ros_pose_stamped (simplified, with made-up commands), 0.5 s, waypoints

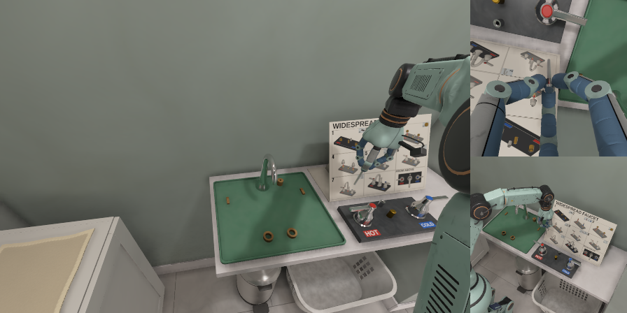R 437 -272 208, 1 1 -100, 32 95 1, 9, tips 0 -12 146, 12 6 146, -10 6 146. Base. Camera 59 197 604, 77 -12 -63, -16 -99 0
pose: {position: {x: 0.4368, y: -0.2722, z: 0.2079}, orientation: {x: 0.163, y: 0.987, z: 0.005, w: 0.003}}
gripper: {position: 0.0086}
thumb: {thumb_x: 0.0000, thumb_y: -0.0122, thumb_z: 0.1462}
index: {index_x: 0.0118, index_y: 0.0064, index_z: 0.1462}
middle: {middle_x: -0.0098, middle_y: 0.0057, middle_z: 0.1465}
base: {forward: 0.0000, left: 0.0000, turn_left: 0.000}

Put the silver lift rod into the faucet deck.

pose: {position: {x: 0.4064, y: -0.3869, z: 0.1670}, orientation: {x: 0.183, y: 0.983, z: -0.001, w: 0.000}}
gripper: {position: 0.0000}
thumb: {thumb_x: 0.0000, thumb_y: -0.0025, thumb_z: 0.1414}
index: {index_x: -0.0015, index_y: -0.0007, index_z: 0.1387}
middle: {middle_x: 0.0042, middle_y: -0.0025, middle_z: 0.1382}
base: {forward: 0.0000, left: 0.0001, turn_left: 0.000}
